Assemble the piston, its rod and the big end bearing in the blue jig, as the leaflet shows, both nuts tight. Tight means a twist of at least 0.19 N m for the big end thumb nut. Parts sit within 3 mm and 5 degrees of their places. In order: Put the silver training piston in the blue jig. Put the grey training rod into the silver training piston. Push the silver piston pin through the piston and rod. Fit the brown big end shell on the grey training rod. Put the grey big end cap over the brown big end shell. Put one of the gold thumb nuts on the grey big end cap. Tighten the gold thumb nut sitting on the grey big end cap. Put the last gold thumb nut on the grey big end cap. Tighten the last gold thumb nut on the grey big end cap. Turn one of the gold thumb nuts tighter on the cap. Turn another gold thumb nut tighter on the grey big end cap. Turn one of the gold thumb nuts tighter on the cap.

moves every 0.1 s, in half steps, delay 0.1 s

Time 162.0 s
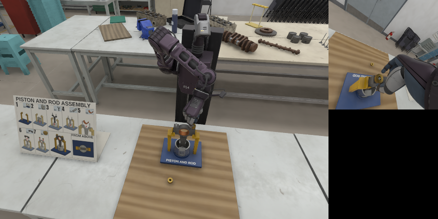C543 R529636383502600499440500420020t510517604i513562605m505536560r492533553l482533547e494572447

R459494444495454482500l500500502e414534492
R448528426499450487500r500500501e422558474
R446556419503454493500
R451576423503458499500
R458588433501462503500
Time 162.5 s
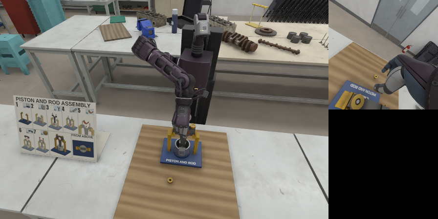C543 R517640366515599501479504402022t512515605i513563605m505536562r492534555l482533550e472589440

R463594442500468504500
R468600449499470506500e495580463
R474606455498472510500
R481604465495474511500
R485598474495476511500
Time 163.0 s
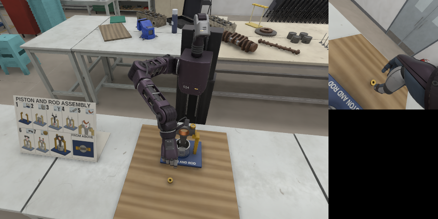C543 R508663352509599505506504400022t512515605i513563605m505536562r492534556l482533550e470606431

R490584483493480510500
R496564489492486507500
R500540496495490506500e508520493
R502518501
R504502502
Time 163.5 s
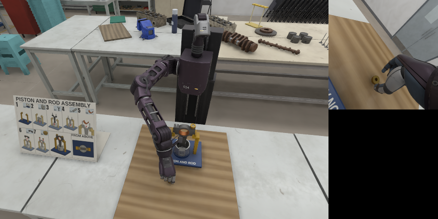C543 R504684347501600501522501402022t512515605i513563605m505536562r492534556l482533550e471621428

hold
R502498501
hold
R502500501t500501500
R502512501t501506499i501496500r500500499l500500499
R502522501497500501500t500503500i500498501r499500500l501500500
R500526500t500504500i500497500r500500499e496524500
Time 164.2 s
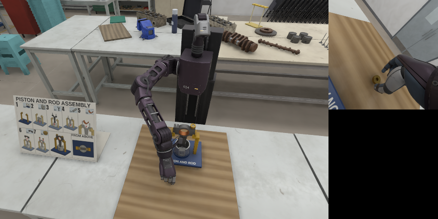C543 R505685347500600501523501403020t512516604i513562605m505536562r492534555l482533550e472621427

R502522501t500499500i499500500r500500501e496526500
R502512501t500499500e499518497
R502502501
hold
Rt500505500i500495500
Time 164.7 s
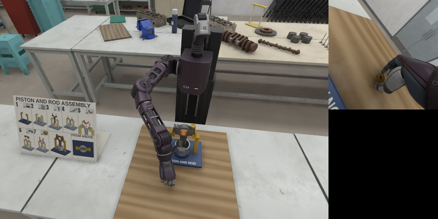C543 R504690347500600500522500403018t512518604i512561605m505536562r492534556l483533550e471625427

hold
Ri500495500
Rt500504500i500495500
Rt500499500i500495500
Rt500503499i501496499r500500499
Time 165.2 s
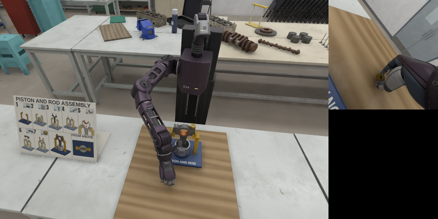C543 R504690347500600500522500403011t513522605i512556606m506536562r492534556l483533550e471625427

Rt501508498i502493498m500500498r500500498l500500498
Rt502514496i502490496m500500497r500500497
R502496501i501490497l500500498
R502484501i501489497m500500497r500500498l501500498
R502472501t501512497r500500498
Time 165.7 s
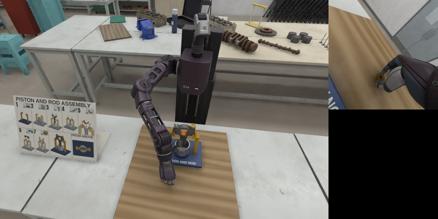C543 R504689347500600500522500403009t513524604i513555605m506536559r492534553l482533548e471625427

R504478502m500500497r500500498l500500498
R504490502r500500498l500500498
hold
Rt501511497i502488496m500500498r500500498l500500498
R501494503502500501500
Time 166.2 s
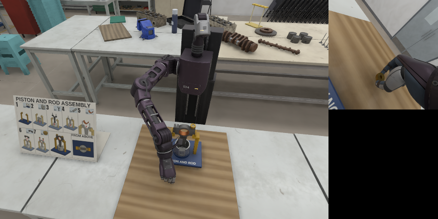C543 R504686347500600500522500403009t513524604i513555605m506536556r492533550l482533545e470623427

R501472512512496503500
R503446519522488505500m500501498r500501498l500501499
R505422528529476504500
R507404538531466503500
R507396547526460501500
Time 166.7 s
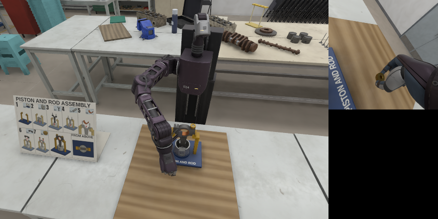C543 R504673352496599516534517407010t513524604i513555605m506537553r492534548l482534543e472620427

R509394552519456497500e502452510
R511394560511458496500r499501499l500501499e487448520
R512396567502460495500e472440533
R515404575493466490500e455440548
R518412583487472490500
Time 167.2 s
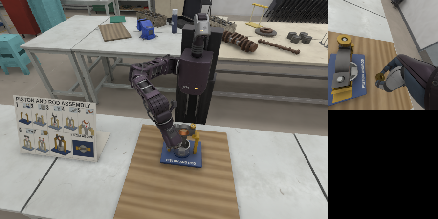C543 R507646367490597523566523429010t513524604i513555605m506537553r491535547l482535543e469606432

R520428583479478488500
R519450579473480486500
R512484556473484486500
R508508532479488488500
R505512513488494492500
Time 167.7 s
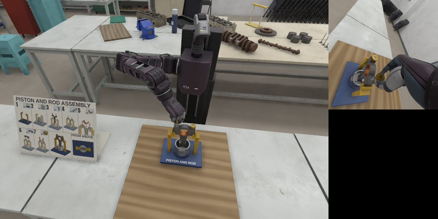C543 R510633385499600500580501440010t513524604i513555605m506537553r491535547l482535542e452600447

hold
hold
hold
hold
R504504502502500501500
R504508500503500499500
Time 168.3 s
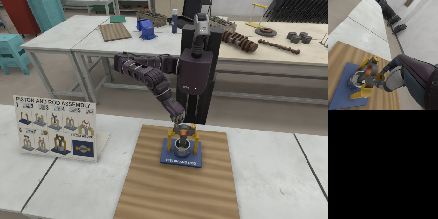C543 R511635386501600497581497441010t513524604i513555605m506537553r491535547l482535542e449602450

R504508500503500499500
R502508501
R502508501
R502510501
R504510502
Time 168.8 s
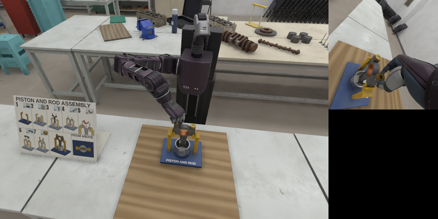C543 R511637385502600499581498441010t513524604i513555605m506537553r491535547l482535542e449603449

R504508502
hold
hold
R504500502501502503500
R504500502503512503500
R504500502503548503500
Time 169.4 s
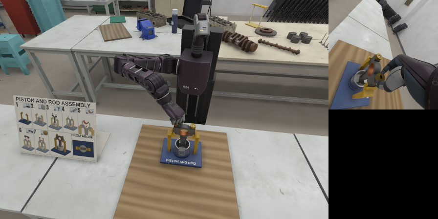C543 R511639386501600499580499441010t513524604i513554605m506537553r491535547l482535542e449604449

R504500502501586503500
R503500503499606502500
R504500502498610499500
R502500501498610499500e567428497
R502500501500610500500
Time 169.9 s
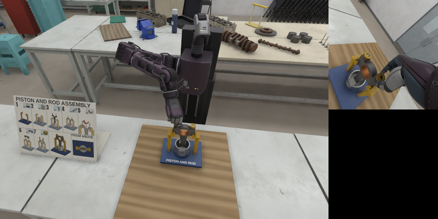C543 R511639386500600501519501402010t511524604i513554605m506537553r491535547l482535542e455589453

R504500502499612502500e607434482
R502500501499610502500e620440482
R502500501499610502500t504512497i501489497r500501500e628452483
R502500501499602502500t503509498i501492498e626470484
R504500500499562502500t500503499i500497499
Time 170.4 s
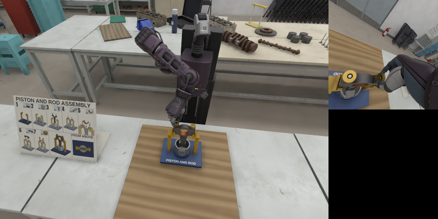C543 R511639386500600500427500432010t512524604i513554605m506537553r491535547l482535542e483573449

R503500499500512500500t499499500i500501500r500499500
R500500500501454498500t500497500i501502500e464494517
R501500503502412501500
R501500503500394500500i500501500e388522524
R502500501501390498500
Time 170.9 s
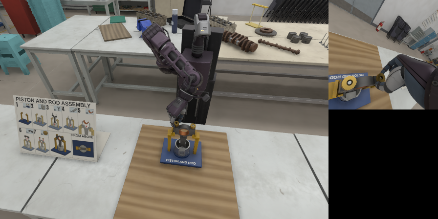C543 R511639386499600500431500428014t512521604i514557605m506537553r491535547l482535542e485571451

R500500500500390500500
R502500501500390500500t500499500m500500501r500500501l500500501
R504498502501394498500i500501500m500499505r500499503l500499503e417566509
R502498501501394498500t501499500m500500505l500499502
R503500499498392499500m500499505
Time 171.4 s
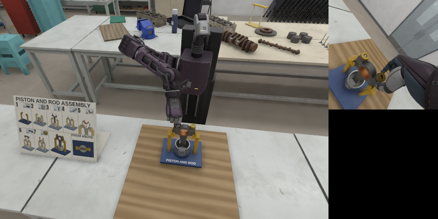C543 R511639386499600501524501403015t512520604i513558605m506537554r491534548l481535544e457585454

R501500498500392500500t501504500i500496500m500500506r500500506l501499505
R500500500500390500500
R502500501500394500500e517560448
R504500502498434499500t500501501i500501500
R504500502500482500500t500502500i501495499m499500500
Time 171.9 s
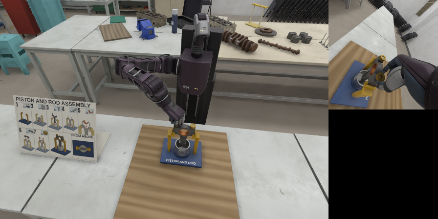C543 R511639386500600500594501467011t513523604i513557605m506537562r492534555l482533549e452606445

R503500503499538502500t500508498i501491498m500500498r500500498l500500499
R502500501499584502500t501512497i502488497m500500497l500500498e481450546
R501500503500606500500t501511497i501489497r500500497l501500498
R504498502500610500500t502511497i501488497m500500497l501501498
R504498502498606499500r500500498l501501498
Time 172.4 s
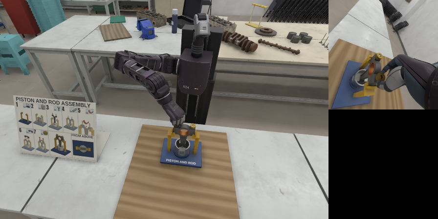C543 R511639386500600501566501425009t512524604i513555605m506537560r492534553l482533548e452593453

R504498502497606501500t503511497m500500497r500500498l500500498e561408521
R502500501499608502500r500500498l500500498
R503500499499608502500e594432492
R503498499499610502500m500500498r500500498l500500498
R502498501499610502500e605464475
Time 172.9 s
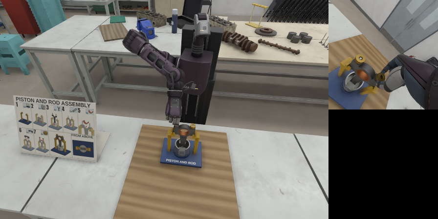C543 R511639386500600500474500403009t512524604i513555605m506537556r492534550l482534545e472574453

R502500501499612502500
R502500501499608502500t502510497i501491497m500500498r500501499l500501499e612488471
R503500499499570502500t501504499i500496499m500500499e584490485
R504498500500522500500t500499500i500501500m500500501r500500501l500500501
R502498501500464500500t500497500i500503500l500499501
